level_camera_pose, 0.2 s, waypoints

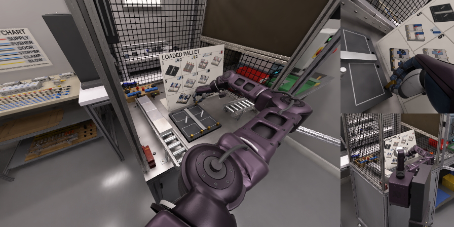R 155 402 533, -17 98 8, -91 -19 37, 4, tips 12 31 104, 20 49 105, 6 46 105, -9 36 47, -19 35 43. Base. Head -60 43. Camera 449, 0 68 73, 100 0 0
R539600383483598508409481537004t500500500i500500500m500500500r500500500l500500500 B500500500 E500500

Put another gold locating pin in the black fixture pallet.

R539601383483598508409481537000t501508497i499495498m500497499l501500500
